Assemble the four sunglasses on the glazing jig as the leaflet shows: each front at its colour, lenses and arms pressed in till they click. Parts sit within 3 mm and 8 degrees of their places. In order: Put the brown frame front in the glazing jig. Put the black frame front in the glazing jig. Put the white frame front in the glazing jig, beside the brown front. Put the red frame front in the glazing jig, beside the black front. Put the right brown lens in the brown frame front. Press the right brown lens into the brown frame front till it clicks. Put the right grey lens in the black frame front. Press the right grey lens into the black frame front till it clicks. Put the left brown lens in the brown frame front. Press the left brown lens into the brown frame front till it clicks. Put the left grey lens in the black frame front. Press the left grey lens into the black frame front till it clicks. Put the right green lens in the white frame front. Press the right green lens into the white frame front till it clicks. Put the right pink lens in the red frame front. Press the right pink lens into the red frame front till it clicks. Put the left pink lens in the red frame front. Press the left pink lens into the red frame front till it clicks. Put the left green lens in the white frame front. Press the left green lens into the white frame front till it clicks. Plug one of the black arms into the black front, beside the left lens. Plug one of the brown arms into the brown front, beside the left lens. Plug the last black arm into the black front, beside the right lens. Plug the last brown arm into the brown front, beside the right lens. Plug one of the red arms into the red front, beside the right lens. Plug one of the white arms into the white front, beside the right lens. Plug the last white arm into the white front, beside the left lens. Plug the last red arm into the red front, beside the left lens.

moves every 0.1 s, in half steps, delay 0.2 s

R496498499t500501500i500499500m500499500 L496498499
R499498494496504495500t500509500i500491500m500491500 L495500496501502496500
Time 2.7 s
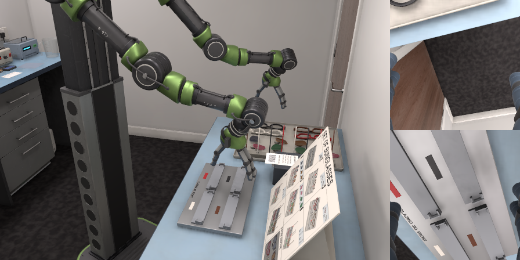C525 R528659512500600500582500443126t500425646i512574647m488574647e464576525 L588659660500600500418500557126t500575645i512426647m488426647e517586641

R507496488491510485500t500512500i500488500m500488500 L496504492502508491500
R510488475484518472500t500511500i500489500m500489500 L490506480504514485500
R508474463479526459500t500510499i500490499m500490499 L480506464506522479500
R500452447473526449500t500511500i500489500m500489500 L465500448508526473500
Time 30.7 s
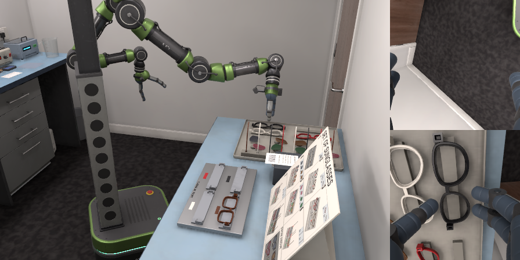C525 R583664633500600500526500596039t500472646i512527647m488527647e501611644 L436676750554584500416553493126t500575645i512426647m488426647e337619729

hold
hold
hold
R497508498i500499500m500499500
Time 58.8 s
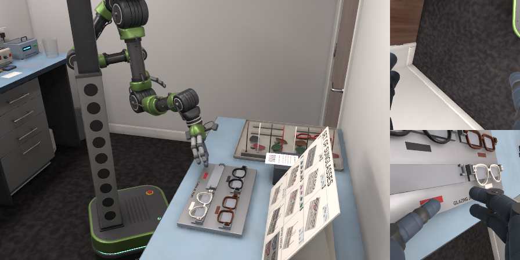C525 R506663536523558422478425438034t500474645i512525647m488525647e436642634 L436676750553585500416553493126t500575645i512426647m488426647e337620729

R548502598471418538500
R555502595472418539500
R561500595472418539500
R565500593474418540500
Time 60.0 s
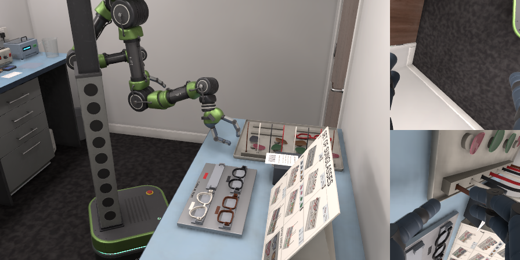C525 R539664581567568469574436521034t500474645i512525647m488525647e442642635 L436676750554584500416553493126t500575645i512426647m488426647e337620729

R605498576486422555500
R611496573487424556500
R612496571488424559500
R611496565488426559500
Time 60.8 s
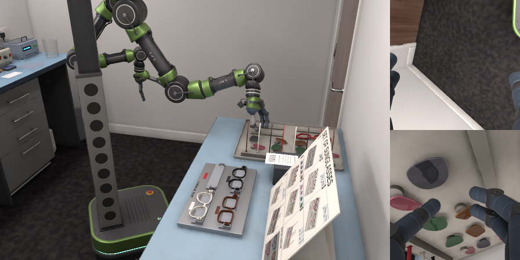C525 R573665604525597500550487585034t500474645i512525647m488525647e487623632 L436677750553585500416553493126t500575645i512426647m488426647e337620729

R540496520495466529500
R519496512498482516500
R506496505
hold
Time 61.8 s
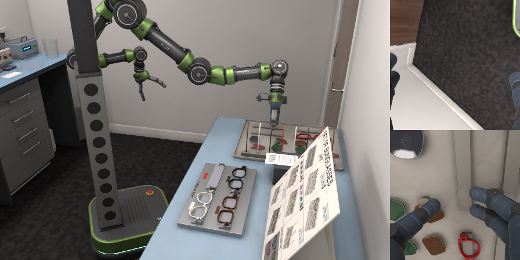C525 R583665609499600499527501596034t500474645i512525647m488525647e502610634 L436677750553585500416553493126t500575645i512426647m488426647e337619729

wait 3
B501500500
B507497500
B519491500
R503502500 B533484499
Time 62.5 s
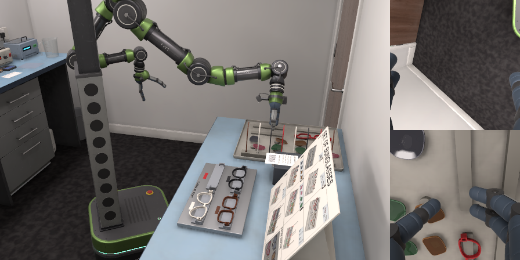C525 R583665609499600499527501596034t500474645i512525647m488525647e503610634 L436676750553584500416553493126t500575645i512426647m488426647e338620729

B543479499
B550476499
B552476499
B549477499
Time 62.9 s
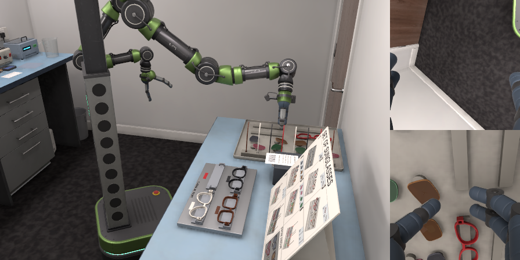C525 R599664607500600499527501596034t500474645i512525647m488525647e522610631 L452676748554584500416554493126t500575645i512426647m488426647e357620726

B542480499
B532485500
B519491500
hold
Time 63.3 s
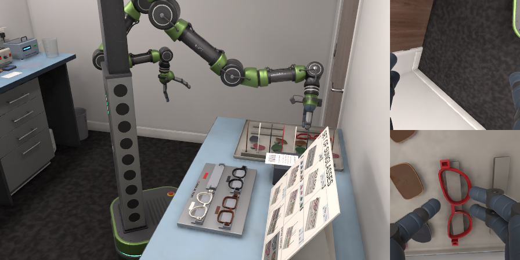C525 R622665603499600500527501596034t500474645i512525647m488525647e541611628 L476677745553585500415553494126t500575645i512426647m488426647e377619724

hold
hold
hold
hold
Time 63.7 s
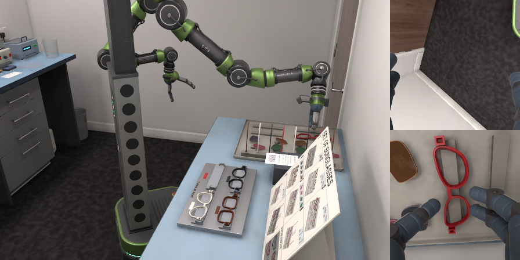C525 R624664603500600500527501596034t500474645i512525647m488525647e543611628 L477676744554584500416553493126t500575645i512426647m488426647e379619723

hold
hold
hold
hold
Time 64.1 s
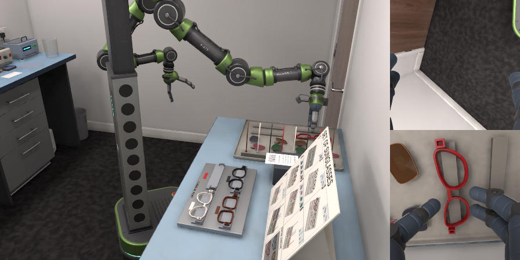C525 R625665603499600499527501596034t500474645i512525647m488525647e544610628 L478677745553585500416553493126t500575645i512426647m488426647e379620724

hold
hold
hold
R498508499
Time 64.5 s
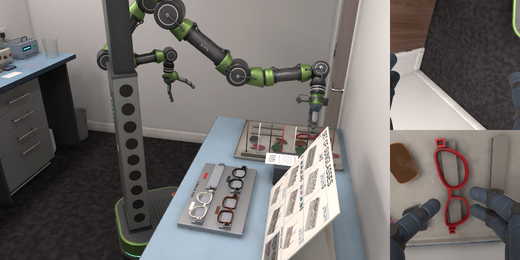C525 R624665603499600499527501596034t500474645i512525647m488525647e543610628 L478676745554584500416553494126t500575645i512426647m488426647e379619724

R497516498
R495522496
R495520496
R497514498
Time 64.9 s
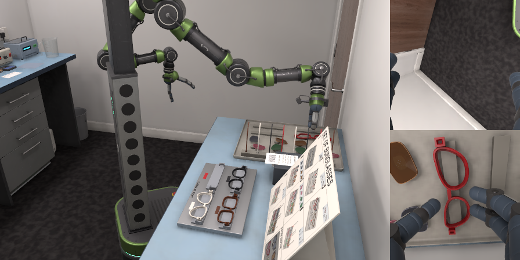C525 R624666603499600499527501596034t500474645i512525647m488525647e543610628 L478677745553585500416553493126t500575645i512426647m488426647e379619724

hold
hold
hold
hold
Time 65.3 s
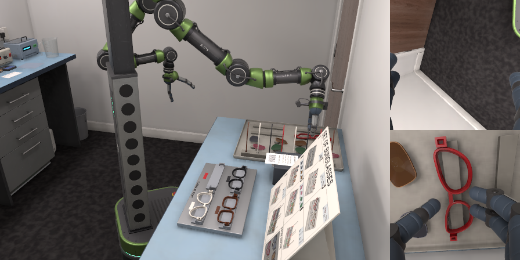C525 R624669602499600500527501596034t500474645i512525647m488525647e543610628 L478676745553585500416553493126t500575645i512426647m488426647e379619724

R500506503
R504514505501500498500
R507522508
R506526505
R505524504
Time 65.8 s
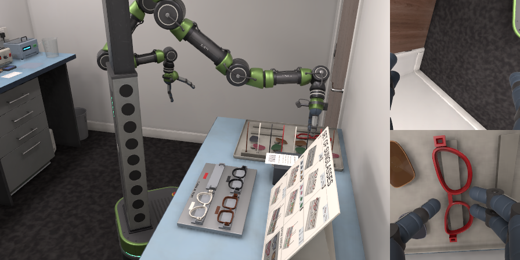C525 R625670603500600500527500596034t500474645i512525647m488525647e544609628 L478676745553585500416553493126t500575645i512426647m488426647e379619724

R502520501
R499512502
hold
hold
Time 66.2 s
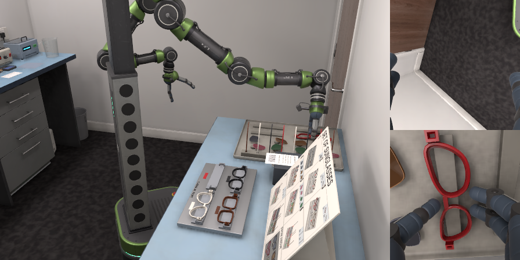C525 R626675603500600500527500596034t500474645i512525647m488525647e545608628 L478677745553585500416553493126t500575645i512426647m488426647e379619724

hold
hold
Rt500504500i500495500m500496500
Rt500505500m500495500
Rt500505500i500495500m500495500
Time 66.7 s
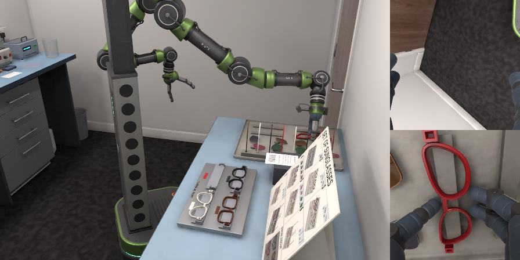C525 R626675603500600500527500596033t500474645i512525647m488525647e545608628 L478677745553585500416553493126t500575645i512426647m488426647e379619724

Rt500501500i500495500m500495500
Rt500502499i500498499m500499499
Rt500506498i500496499m500497499
Rt500507498
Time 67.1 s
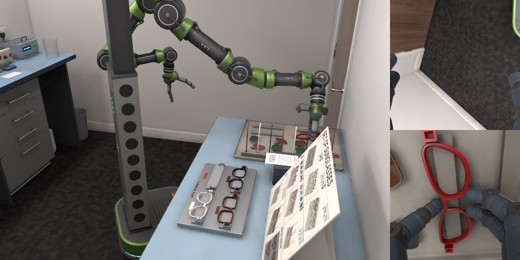C525 R626675603500600500527500596026t500477646i512520647m488520647e545608628 L478676745553585500416553493126t500575645i512426647m488426647e379619724

R499492502m500496499
R499486502i500496499
R499474502
R497466500
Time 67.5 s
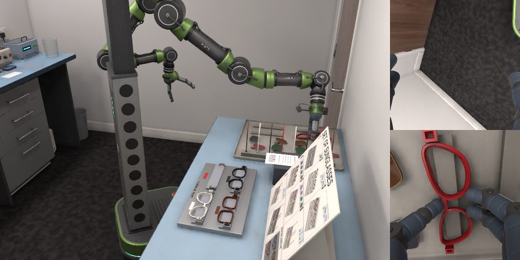C525 R626675603500600500527500596025t500479645i512520647m488520646e545608628 L478676745553585500416553493126t500575645i512426647m488426647e379619724

R497470500
hold
hold
hold
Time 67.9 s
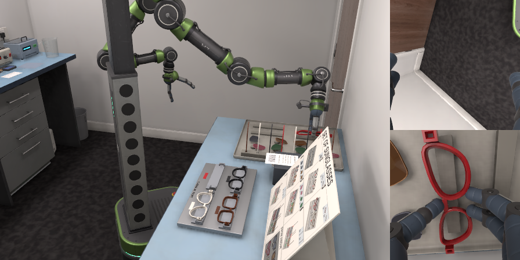C525 R626670603500600500527500596025t500479645i512520647m488520646e545609628 L478676745553585500416553493126t500575645i512426647m488426647e379619724

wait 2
R496476499
R494454498501504496500
R486428492501518478500
R474412488503534460500
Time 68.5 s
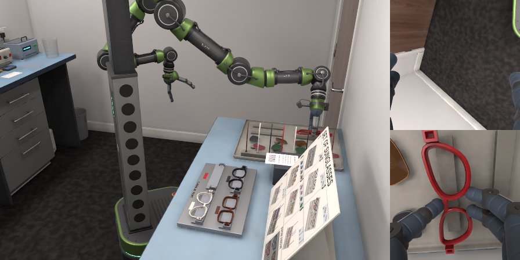C525 R626669603500600500527500596025t500479645i512520647m488520646e544609628 L478677745553585500416553493126t500575645i512426647m488426647e379619724

R459406481504548442500
R447406477506556434500
R438414470509562429500
R434420467511564427500
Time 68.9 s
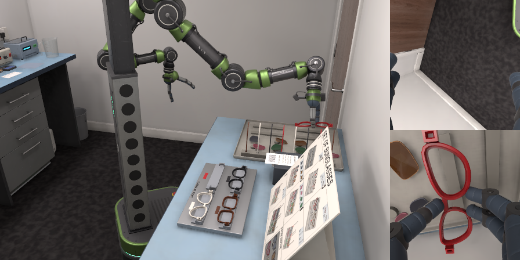C525 R623655601522597500543491590025t500479645i512520647m488520646e532621627 L478677745553585500416553493126t500575645i512426647m488426647e379619724

R430430464513566427500
R428436462515566428500
R425442460516568429500
R425448457518568431500
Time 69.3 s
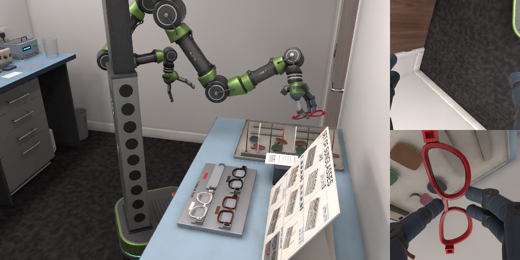C525 R614643595557581490563464569025t500479645i512520647m488520646e515632627 L478676745553585500416553493126t500575645i512426647m488426647e379620724

R420454456521568430500
R419458455522568431500
R419462455524568433500
R418464452527568432500
